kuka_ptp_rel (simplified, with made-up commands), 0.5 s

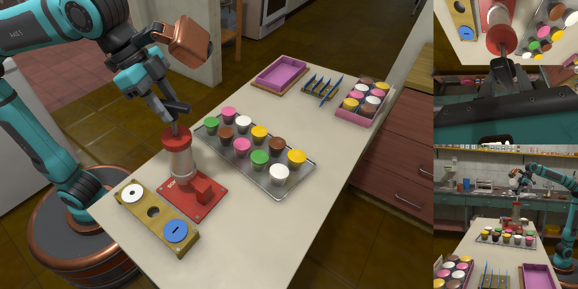R joints -5 -10 85 0 77 0, 622 48 307, 46 4 -89, -8 100 0, 36. Base. Camera 898 -290 642, -31 61 -73, 91 41 -4

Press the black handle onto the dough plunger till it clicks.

PTP_REL {A1 -0.09, A2 -0.18, A3 0.79, A4 -0.04, A5 -0.62, A6 0.09}
GRIP(0.0)
